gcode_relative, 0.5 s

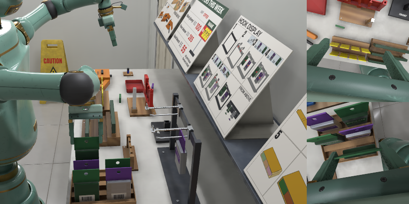R 349 -190 184, 0 -42 -91, -100 -1 0, 83. L 467 402 363, 26 0 -97, 0 -100 0, 110. Base. Camera 398 -1288 856, 14 89 -43, 99 -14 4

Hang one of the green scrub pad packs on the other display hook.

T1 G91 G1 X14.1 Y17.4 Z34.8 A0.2 B0.0 C6.0 S79.3
